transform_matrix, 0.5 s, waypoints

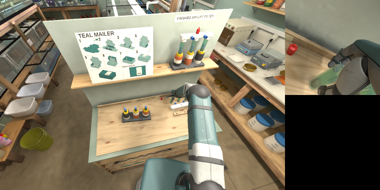R 746 72 958, 0 0 -100, 100 8 0, 42, tips 15 18 124, 21 75 125, 4 75 125. Base. Head 14 49. Camera 15 191 1808, 63 15 -76, 23 -97 0
matrix: -0.081 0.997 0.001 0.746 0.997 0.081 0.000 0.072 0.000 0.001 -1.000 0.958; gripper: 0.042; thumb: 0.015 0.018 0.124; index: 0.021 0.075 0.125; middle: 0.004 0.075 0.125
base: 0.000 0.000 0.000
head: 0.236 0.864

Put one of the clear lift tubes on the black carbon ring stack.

matrix: -0.082 0.997 0.002 0.747 0.997 0.082 0.001 0.071 0.001 0.002 -1.000 0.958; gripper: 0.030; thumb: 0.015 0.024 0.124; index: 0.021 0.067 0.125; middle: 0.004 0.069 0.125
